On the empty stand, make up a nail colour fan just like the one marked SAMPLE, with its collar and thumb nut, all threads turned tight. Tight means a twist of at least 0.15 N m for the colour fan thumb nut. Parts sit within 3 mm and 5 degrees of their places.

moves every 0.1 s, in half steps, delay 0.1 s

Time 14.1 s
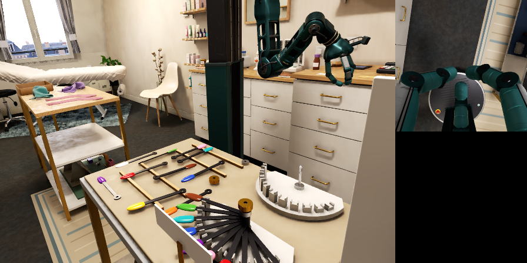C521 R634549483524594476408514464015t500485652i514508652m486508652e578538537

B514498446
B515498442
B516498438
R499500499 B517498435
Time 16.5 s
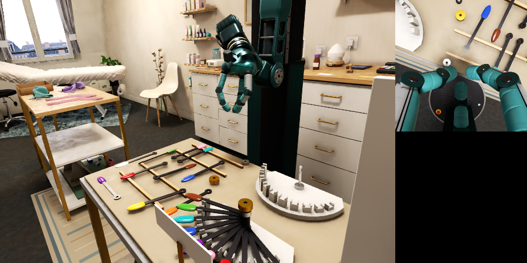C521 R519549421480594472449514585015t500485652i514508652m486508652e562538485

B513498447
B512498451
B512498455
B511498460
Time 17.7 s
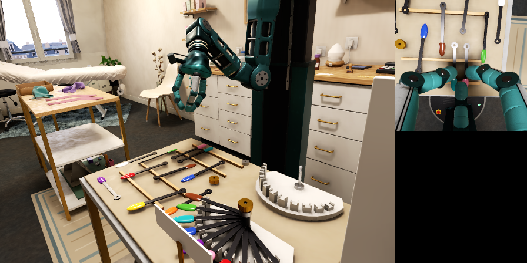C521 R488549432472594480479514597015t500485652i514508652m486508652e549538479

hold
R482492498504494499500 B500500500
R458488496509488497500
R428500491513482496500
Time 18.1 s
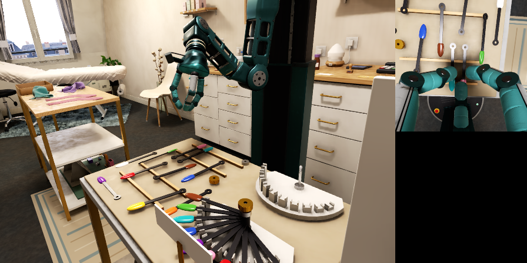C521 R486548432473595481476512596015t500485652i514508652m486508653e546538478

R407518489516476496500
R397532490514472503500
R398544492510472507500
R404556492511472500500
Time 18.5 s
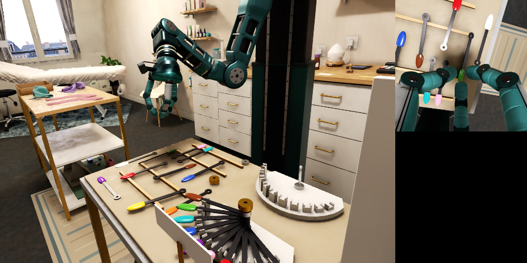C521 R465553430477596487458503591015t500485652i514508652m486508652e527533471

R410562492516474490500
R425560491516480482500
R445556492515486478500
R459554495513490479500
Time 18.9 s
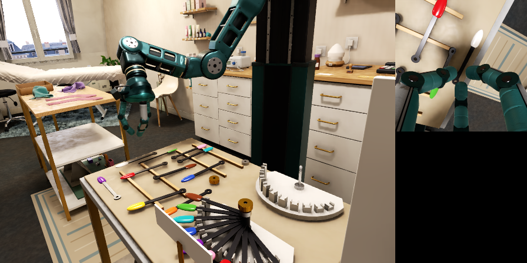C521 R446568428491599495442499582015t500485652i514508652m486508652e504520465

R472554497510492485500
R482554498504494490500
R490550498502496496500
R496538501
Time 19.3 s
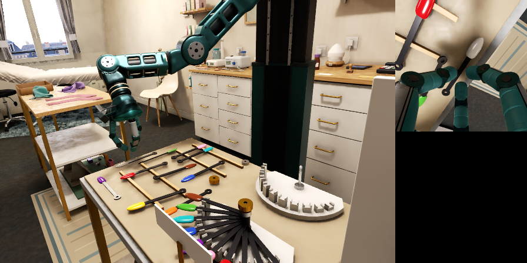C521 R442579428500600500438500579015t500485652i514508652m486508652e493509461

R500518500
R500504500
R500500500
hold
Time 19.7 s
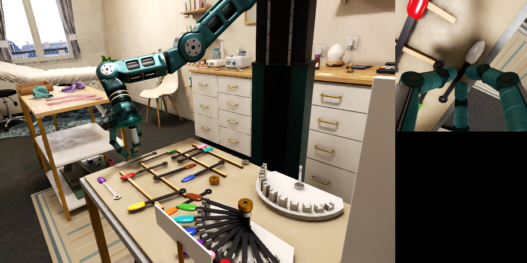C521 R442582428500600500438500579015t500485652i514508652m486508652e492508461

hold
R509508519
R516518534501502499500
R515520530
R507514516
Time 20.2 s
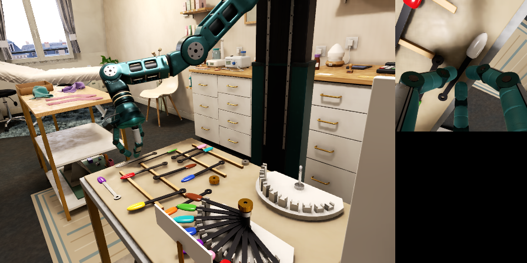C521 R443584432500600500439500579015t500485652i514508652m486508652e495512463

R503512506
R500514500
R499510499
R500504500
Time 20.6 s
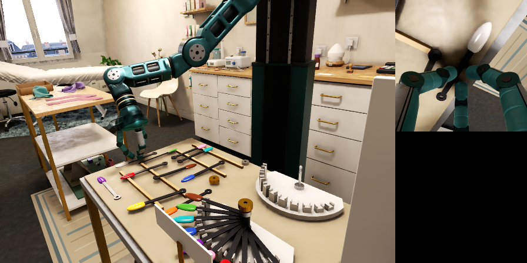C521 R444587434500600500439500579015t500485652i514508652m486508652e495512464

R500502500
hold
hold
Rt500502500i498499500m502499500
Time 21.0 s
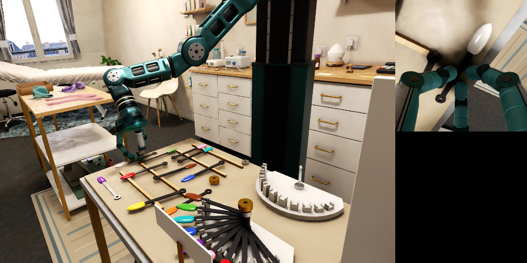C521 R444587434500600500439500579015t500485652i514508652m486508652e494512464

Rt500504500i496498500m504497500
hold
Rt500504501i495497500m505497500
Rt500504501i495497500m505497500
Rt500505500i495497500m505497499
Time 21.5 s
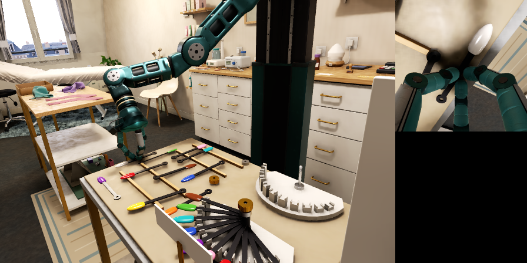C521 R444587434500600500439500579008t500489652i510506653m489507653e494512464

Rt500506499i499500499m506496499
Rt500503499i496498498m504498498
Rt500504497i492496495m507496495
Rt500508495i488493493m511493492
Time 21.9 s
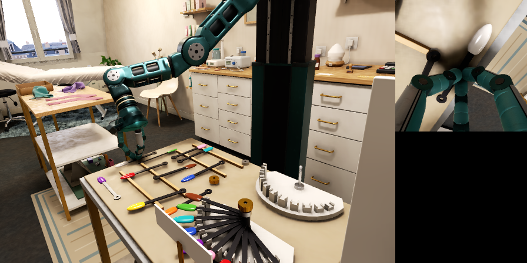C521 R444587434500600500439500579001t500492652i508505653m492505653e494512464

Ri487493492m512493492
R503500497
R503494497
R501486499i489494493
R500480500
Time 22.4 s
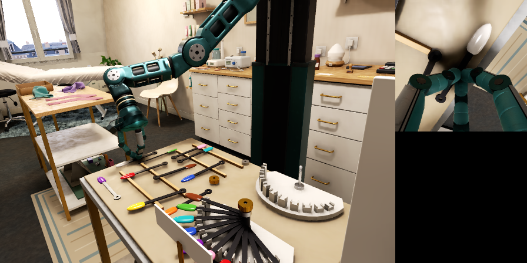C521 R444586433500600500439500579000t500491653i507504652m493504652e495512464

R500486500
hold
hold
R500498500
